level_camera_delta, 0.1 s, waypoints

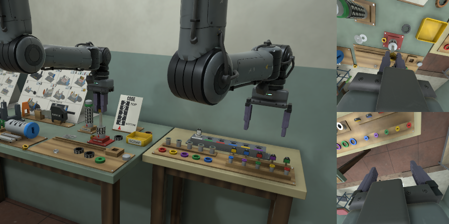R 300 251 754, 0 100 0, 90 0 -43, 94. L -258 298 1048, 0 100 0, 93 0 -36, 19. Base. Camera 1244, 1 27 96, 100 -5 0

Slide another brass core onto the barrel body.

R500500500 L500506500500500500481 B500500500
